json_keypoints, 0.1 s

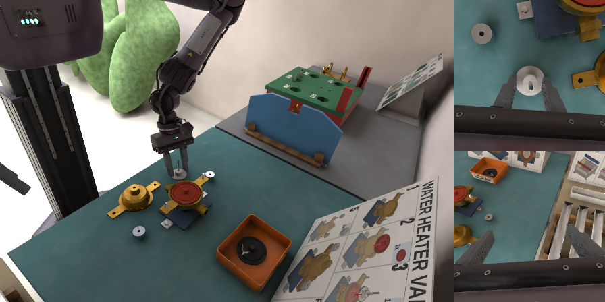R 385 -270 194, 74 30 -60, 42 -91 6, 110. L 384 134 19, 31 -9 -95, -28 -96 0, 38. Base. Camera 799 -279 548, -42 68 -61, 80 59 11
{"right": {"points": [296.8, -306.3, 266.2, 358.0, -211.0, 190.1, 412.4, -328.9, 197.3]}, "left": {"points": [346.2, 144.5, 132.2, 375.6, 106.3, 18.6, 391.5, 161.9, 18.7]}, "base": [0.0, 0.0, 0.000]}

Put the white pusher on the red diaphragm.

{"right": {"points": [296.6, -306.1, 266.3, 357.9, -210.9, 190.1, 412.2, -328.8, 197.4]}, "left": {"points": [346.0, 144.7, 132.4, 376.3, 108.8, 19.0, 390.5, 158.6, 18.8]}}
